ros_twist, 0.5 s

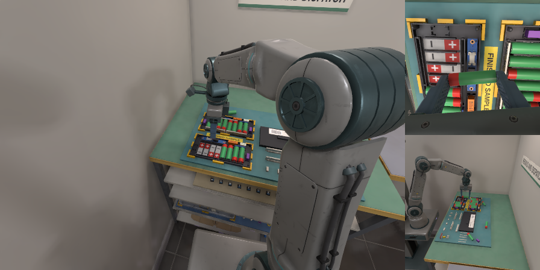R 465 206 74, -6 0 -100, 100 3 -6, 64. Base. Camera 3 165 515, 69 13 -72, 18 -98 0

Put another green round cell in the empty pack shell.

twist: {linear: {x: -0.090, y: -0.006, z: -0.027}, angular: {x: -0.01, y: 0.03, z: -0.16}}
gripper: {position: 0.055}
cmd_vel: {linear: {x: 0.000, y: 0.000}, angular: {z: 0.000}}
